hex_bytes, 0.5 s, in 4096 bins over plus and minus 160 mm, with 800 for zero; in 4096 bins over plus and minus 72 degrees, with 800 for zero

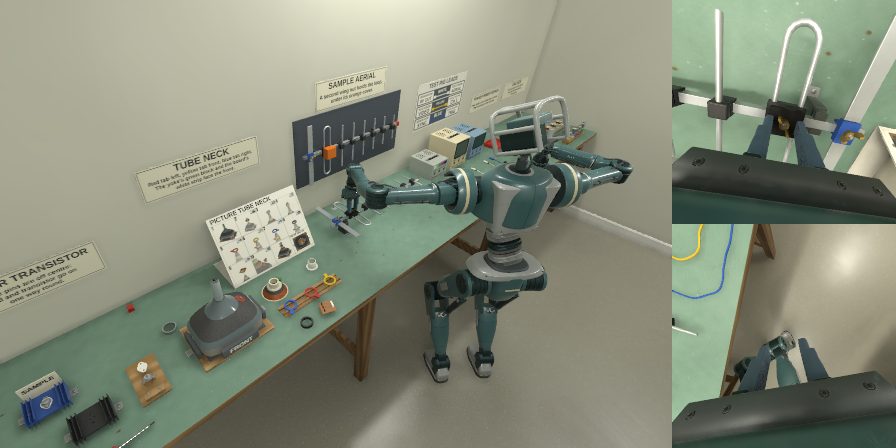R 983 928 1566, 0 100 0, 97 0 -26, 40. L 90 999 1454, -1 100 0, -75 -1 -66, 30. Base. Camera 1113, 1 60 80, 100 -1 0

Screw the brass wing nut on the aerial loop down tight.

800800800800800800A278007FF7FF7FF7FF7F6F10800800800
